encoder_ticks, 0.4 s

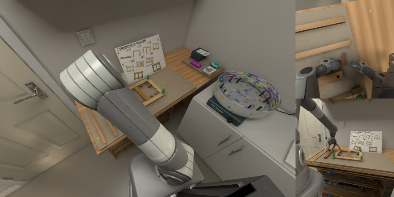R joints -52 34 -42 107 36 56 -33, 585 237 29, 10 26 -96, 99 -3 10, 25, tips 0 -25 158, 30 124 157, 0 23 160, -30 124 157. Torso joints 708. Camera 11 130 691, 59 -22 -78, -35 -94 0
1462,2436,1568,3260,2453,2686,1674,25,0,-25,158,30,124,157,0,23,160,-30,124,157,708

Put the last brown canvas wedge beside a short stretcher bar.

1468,2441,1576,3262,2463,2679,1665,25,0,-25,159,30,125,157,0,23,160,-30,125,157,708
